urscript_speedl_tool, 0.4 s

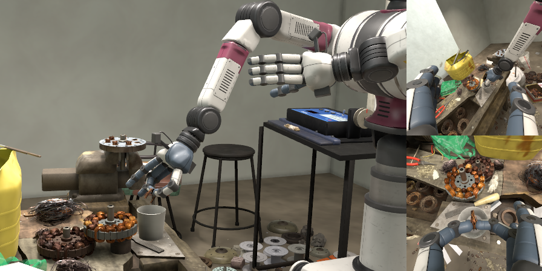R -114 407 1281, -52 76 -39, -60 0 80, 3, tips 0 -11 128, 23 79 145, 0 9 129, -23 77 145. L 141 109 1164, -90 25 34, 42 38 82, 126, tips 0 76 145, 23 -74 147, 0 -74 147, -23 -74 147. Camera 1233, 1 19 98, 100 -3 0

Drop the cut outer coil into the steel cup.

speedl(in_tool([-0.015, -0.010, 0.021, 0.00, 0.00, 0.00]), a=5) # right
rq_move(254) # right
set_thumb([0.000, 0.000, 0.000]) # right
set_index([0.000, 0.000, 0.000]) # right
set_middle([0.000, 0.000, 0.000]) # right
set_ring([0.000, 0.000, 0.000]) # right
speedl(in_tool([0.000, 0.000, 0.000, 0.00, 0.00, 0.00]), a=5) # left
rq_move(0) # left
set_thumb([0.000, 0.000, 0.000]) # left
set_index([0.000, 0.000, 0.000]) # left
set_middle([0.000, 0.000, 0.000]) # left
set_ring([0.000, 0.000, 0.000]) # left
